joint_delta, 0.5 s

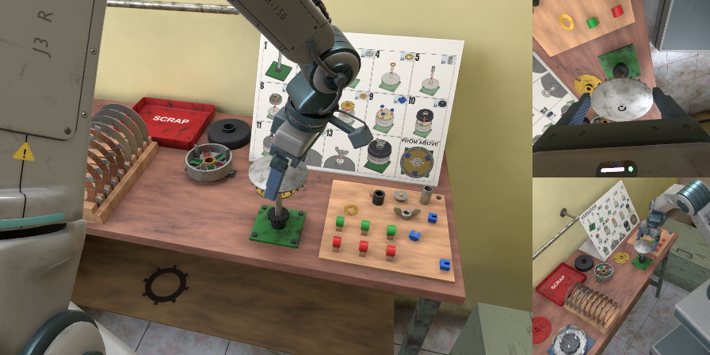R joints -30 37 -37 111 49 51 47, 531 69 136, -1 26 -97, -100 -9 -1, 101. Torso joints 499. Camera 72 -212 578, 63 44 -64, 56 -83 -2

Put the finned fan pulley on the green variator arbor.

R550584568503584428418491
